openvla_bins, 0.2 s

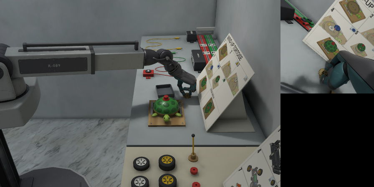R 227 -2 1389, 5 85 52, 100 -3 -6, 2, tips 15 33 122, 16 62 122, 6 36 87, -9 31 78, -18 32 70. Base. Camera 744, -5 -86 -51

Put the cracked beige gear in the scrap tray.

128 128 128 128 128 128 0 128 130 127 128 126 128 128 127 126 128 128 127 128 127 125 128 128 128
